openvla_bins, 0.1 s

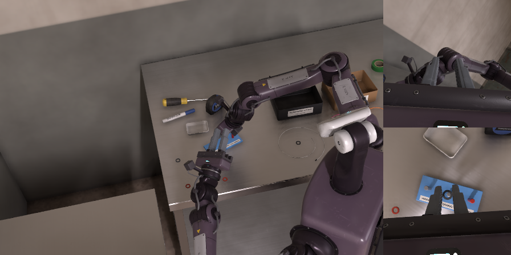R 110 22 2058, -30 38 88, 65 -59 48, 17. L 95 16 1745, 27 -92 29, 70 -2 -72, 28. Camera 1588, -9 -68 -73

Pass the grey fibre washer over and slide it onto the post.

128 128 129 123 133 124 31 128 128 128 128 128 128 64
